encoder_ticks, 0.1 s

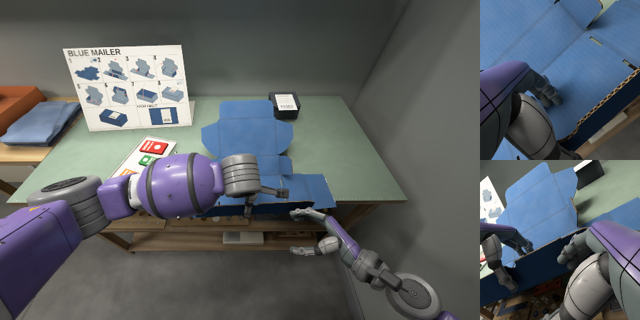R joints -16 36 1 124 94 -22 5, 322 -139 47, 16 90 -40, 98 -19 -2, 75, tips 15 2 125, 21 92 125, 4 92 125, -12 92 121. L joints 77 22 -80 111 32 -91 76, 411 -24 27, -22 2 -98, -97 12 22, 71, tips 16 -7 125, 21 -90 126, 4 -97 124, -12 -91 122. Torso joints 440. Base. Head 0 50. Camera 159 0 519, 64 0 -77, 0 -100 0
1867,2462,2060,3458,3118,1799,2104,75,15,2,125,21,92,125,4,92,125,-12,92,121,2923,2296,1135,3313,2407,1012,2909,71,16,-7,125,21,-90,126,4,-97,124,-12,-91,122,440,0,0,2048,2048,2617

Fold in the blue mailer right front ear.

1882,2365,2130,3376,3301,1681,1805,75,15,1,125,20,92,125,4,93,125,-12,93,121,2919,2296,1134,3301,2418,1016,2904,74,15,-3,125,21,-92,126,4,-95,125,-12,-90,122,439,0,0,2048,2048,2617
